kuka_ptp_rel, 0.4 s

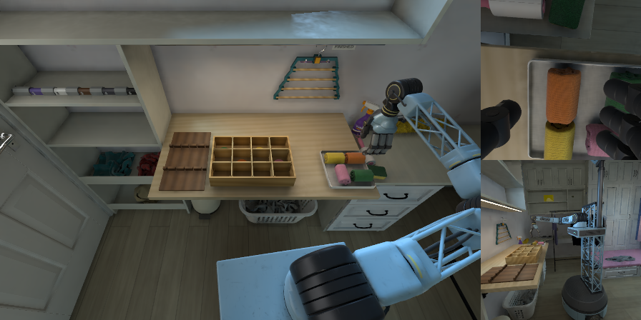R joints 84 93 98 89 87 -98 13, 617 -490 141, 0 0 -100, -99 13 0, 81, tips 0 -53 176, 30 51 178, 0 51 178, -30 51 178. Torso joints 589. Base. Camera 15 192 884, 62 -9 -78, -14 -99 0

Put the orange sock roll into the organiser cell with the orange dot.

PTP_REL {A1 0.19, A2 0.94, A3 -1.06, A4 1.31, A5 -0.73, A6 0.96, A7 1.60}
GRIP(71.0)
SET_thumb({thumb_x 0.0, thumb_y 7.8, thumb_z 0.1})
SET_index({index_x 0.0, index_y -4.5, index_z 0.0})
SET_middle({middle_x 0.0, middle_y -3.9, middle_z 0.1})
SET_ring({ring_x 0.0, ring_y -4.5, ring_z 0.0})
